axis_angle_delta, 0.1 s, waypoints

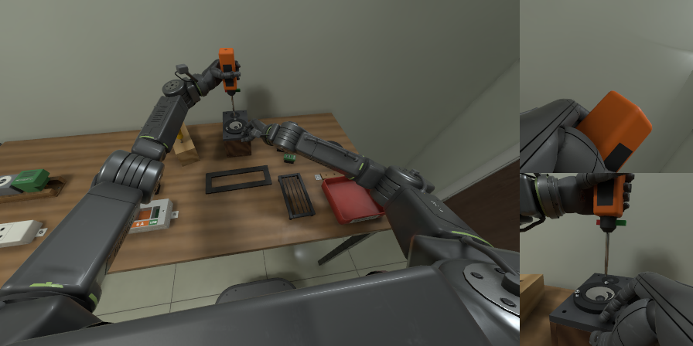R 605 -26 108, 24 66 -71, 97 -8 25, 5, tips 12 27 104, 13 51 105, 5 37 63, -8 34 56, -18 33 50. L 712 -35 289, -19 -98 6, -96 18 -20, 26, tips 20 -3 104, 17 -44 99, 4 -38 93, -9 -37 92, -24 -43 90. Base. Camera 127 -11 523, 59 -9 -80, -15 -99 0

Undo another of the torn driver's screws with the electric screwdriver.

right position: 0.1 0.0 -0.5; rotation: -0.35 0.92 -0.18 0.7; gripper: 0.4; thumb: 0.0 0.0 0.0; index: -0.2 0.1 0.0; middle: 0.0 0.0 0.0; ring: 0.0 0.0 0.0; little: 0.0 0.0 0.0
left position: 0.0 0.0 -1.2; rotation: -0.04 0.99 -0.12 0.4; gripper: 1.0; thumb: -0.7 -0.7 0.1; index: 0.0 1.5 -0.8; middle: 0.2 1.0 -1.0; ring: 0.2 1.1 -1.0; little: 0.7 0.9 -0.5
base: 0.0 0.0 0.0
